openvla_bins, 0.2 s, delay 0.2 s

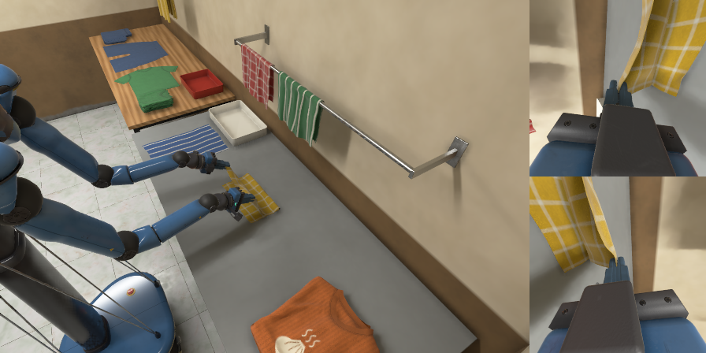R -60 92 1329, 69 -4 72, 36 -84 -40, 2. L -183 -52 1472, 82 10 56, -43 75 49, 6. Base. Camera 1133, -1 -72 -70

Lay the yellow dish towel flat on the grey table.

117 140 131 128 126 129 1 117 141 131 127 127 131 0 128 128 128
